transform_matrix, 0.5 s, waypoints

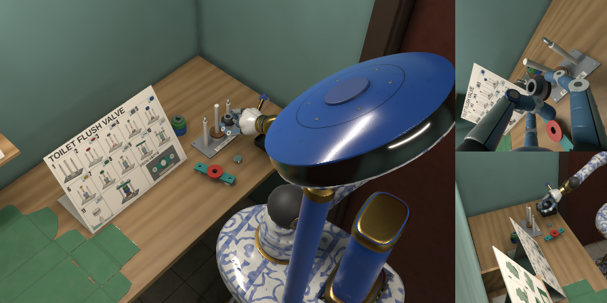R 458 -280 177, 90 -7 -42, -42 2 -91, 48, tips 0 28 102, 29 17 148, -29 16 148. Base. Camera -244 680 1472, 37 -50 -78, -80 -59 0
matrix: -0.073 -0.422 0.904 0.458 -0.997 0.022 -0.070 -0.280 0.010 -0.906 -0.423 0.177; gripper: 0.048; thumb: 0.000 0.028 0.102; index: 0.029 0.017 0.148; middle: -0.029 0.016 0.148
base: 0.000 0.000 0.000

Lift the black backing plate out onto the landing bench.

matrix: -0.027 -0.424 0.905 0.410 -1.000 0.004 -0.029 -0.265 0.009 -0.906 -0.423 0.103; gripper: 0.032; thumb: 0.000 0.029 0.102; index: 0.016 0.015 0.145; middle: -0.016 0.014 0.145
